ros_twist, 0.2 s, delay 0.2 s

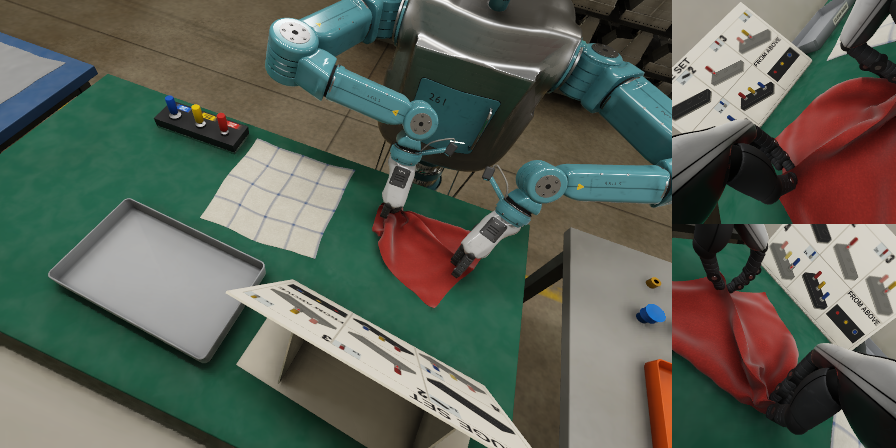R 438 -53 27, -16 0 -99, 99 -1 -16, 1, tips 15 31 124, 21 45 124, 5 49 124. L 511 125 39, 0 1 -100, -92 38 0, 8, tips 16 -41 122, 20 -56 124, 5 -73 124. Base. Camera 952 -60 686, -53 -12 -84, -36 93 9

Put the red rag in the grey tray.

right_twist: {linear: {x: 0.000, y: 0.000, z: 0.000}, angular: {x: 0.00, y: 0.00, z: 0.00}}
right_gripper: {position: 0.000}
right_thumb: {thumb_x: 0.000, thumb_y: 0.000, thumb_z: 0.000}
right_index: {index_x: 0.000, index_y: 0.000, index_z: 0.000}
right_middle: {middle_x: 0.000, middle_y: 0.000, middle_z: 0.000}
left_twist: {linear: {x: -0.001, y: 0.001, z: 0.019}, angular: {x: 0.00, y: 0.00, z: 0.00}}
left_gripper: {position: 0.005}
left_thumb: {thumb_x: 0.000, thumb_y: 0.000, thumb_z: 0.000}
left_index: {index_x: 0.000, index_y: 0.000, index_z: 0.000}
left_middle: {middle_x: 0.000, middle_y: 0.000, middle_z: 0.000}
cmd_vel: {linear: {x: 0.000, y: 0.000}, angular: {z: 0.00}}
